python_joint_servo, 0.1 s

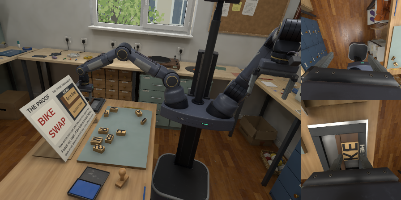R joints 71 45 -15 55 8 62 -95, 175 -769 40, 0 0 -100, 23 -97 0, 54. L joints -16 15 0 69 -20 101 13, 443 219 415, 0 0 -100, 0 -100 0, 110. Torso joints 573. Base. Camera 1176 -52 667, -87 -21 -45, -28 96 8
right.servo_j([1.235, 0.782, -0.265, 0.956, 0.138, 1.075, -1.667])
right.gripper.move(0.054)
left.servo_j([-0.285, 0.260, -0.005, 1.212, -0.340, 1.759, 0.231])
left.gripper.move(0.110)
torso.move(0.573)
base.move(0.000, 0.000, 0.000)

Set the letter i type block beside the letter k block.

right.servo_j([1.232, 0.764, -0.266, 0.959, 0.135, 1.091, -1.665])
